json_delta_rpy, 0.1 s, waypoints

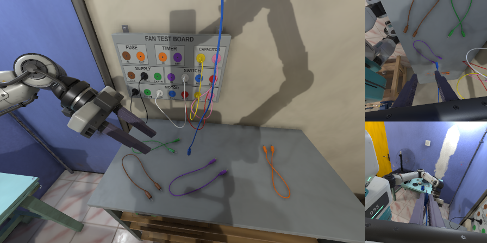R 387 -22 556, -17 89 -43, 98 18 -1, 11. L 406 97 223, -6 -70 -71, 100 -9 0, 49. Base. Head 0 40. Camera 155 0 503, 77 0 -64, 0 -100 0

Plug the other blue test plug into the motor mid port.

{"right": {"position": {"x": 0.0, "y": 0.6, "z": 49.0}, "rotation": {"roll": 0.2, "pitch": 0.0, "yaw": -0.1}, "grip": 0.00}, "left": {"position": {"x": -0.1, "y": 1.0, "z": 0.0}, "rotation": {"roll": 0.0, "pitch": -0.7, "yaw": -0.4}}, "base": {"forward": 0.3, "left": 0.1, "turn_left": 0.0}, "head": {"pan": 0.7, "tilt": -0.2}}
